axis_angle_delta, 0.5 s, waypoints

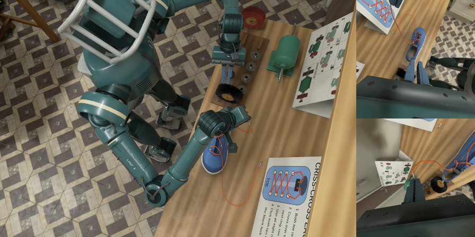R 504 -75 322, 44 48 -76, -59 -48 -65, 2. L 400 56 306, 11 -53 -84, -99 -17 -2, 8. Base. Camera 471 -415 1252, -19 28 -94, 94 32 -10

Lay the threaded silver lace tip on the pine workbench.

right position: 4.3 -0.8 -15.9; rotation: -0.34 0.87 -0.35 33.7; gripper: 0.0
left position: -0.1 0.2 0.1; rotation: 0.04 0.52 0.85 1.1; gripper: 0.9
base: 0.0 0.0 0.0
